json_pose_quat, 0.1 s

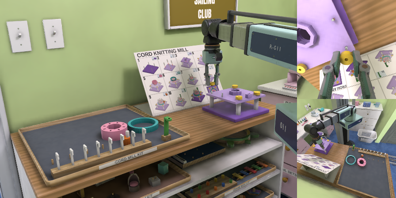R 233 -585 134, 0 0 -100, 99 13 0, 24. Base. Camera 471 619 421, 3 -96 -28, -100 -2 -5
{"arm": {"position": [0.233, -0.585, 0.134], "rotation": [0.002, -0.661, -0.751, -0.001], "gripper": 0.024}, "base": [0.000, 0.000, 0.000]}

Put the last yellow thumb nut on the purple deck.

{"arm": {"position": [0.234, -0.585, 0.129], "rotation": [0.001, -0.661, -0.751, 0.001], "gripper": 0.000}}
